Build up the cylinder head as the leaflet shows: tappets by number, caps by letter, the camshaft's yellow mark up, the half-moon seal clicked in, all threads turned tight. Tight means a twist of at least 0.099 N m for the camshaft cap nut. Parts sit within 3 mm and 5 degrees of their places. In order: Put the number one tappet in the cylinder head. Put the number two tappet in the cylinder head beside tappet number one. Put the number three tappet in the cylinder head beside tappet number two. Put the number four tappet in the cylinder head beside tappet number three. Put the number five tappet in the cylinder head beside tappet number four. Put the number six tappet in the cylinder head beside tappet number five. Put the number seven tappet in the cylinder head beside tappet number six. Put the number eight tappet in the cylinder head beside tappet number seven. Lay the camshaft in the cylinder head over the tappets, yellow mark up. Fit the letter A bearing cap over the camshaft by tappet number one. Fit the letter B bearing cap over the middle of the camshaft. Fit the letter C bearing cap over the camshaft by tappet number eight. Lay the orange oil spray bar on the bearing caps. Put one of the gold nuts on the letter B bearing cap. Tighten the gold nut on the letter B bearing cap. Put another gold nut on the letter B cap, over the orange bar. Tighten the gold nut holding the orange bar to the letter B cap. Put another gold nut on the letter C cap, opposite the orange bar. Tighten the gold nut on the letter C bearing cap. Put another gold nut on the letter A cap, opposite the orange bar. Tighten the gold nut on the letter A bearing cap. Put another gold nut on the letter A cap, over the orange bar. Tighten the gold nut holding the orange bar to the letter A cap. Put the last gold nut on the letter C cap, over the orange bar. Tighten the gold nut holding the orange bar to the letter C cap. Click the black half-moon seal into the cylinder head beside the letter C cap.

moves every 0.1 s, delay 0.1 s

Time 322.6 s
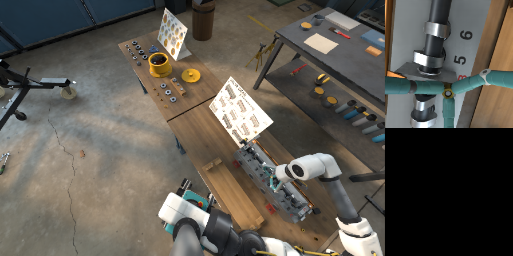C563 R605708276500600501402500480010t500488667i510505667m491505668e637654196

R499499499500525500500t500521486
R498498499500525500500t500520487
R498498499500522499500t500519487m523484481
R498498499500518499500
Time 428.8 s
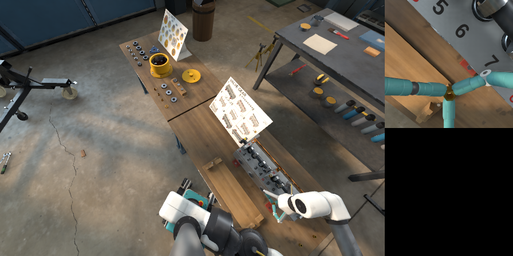C563 R603716248500600499579499438008t500491666i509506667m490506667e622649160

R479474557500436500500
R478476558500435500500
R478479560500435500500e521505583
R477482562500435500500e515504582
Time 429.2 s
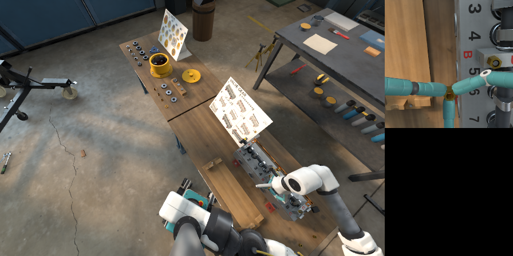C563 R597708266500600499600500506008t500491666i509506667m490506667e635652187

R476486565501436500500t500505498m509495495e508502581
R475489569501436500500e502501581
R474492573501436500500
R472494577500438500500e489495583
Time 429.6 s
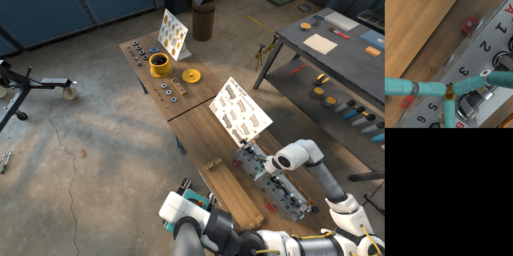C563 R590703288500600500570500571008t500490666i509506667m490506667e639653215

R471496579500443500500e484490579
R472498576501451500500e481489570
R478507559501465500500
R485515539501479500500
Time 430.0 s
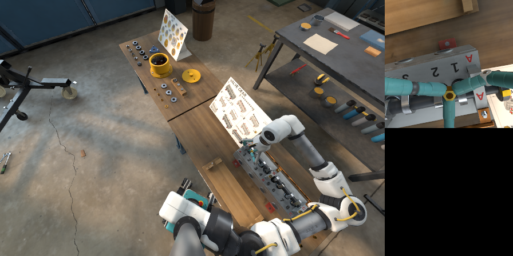C563 R582702313500600499515501599008t500490666i509506667m490506667e635650243

R492515520501490499500
hold
R498503501
R499500499501500500500
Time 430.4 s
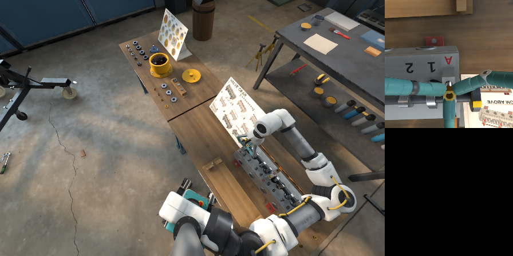C563 R580707320500600499502501600008t500490666i509506667m490506667e632651252

hold
hold
R499500499501500500500
R499502499
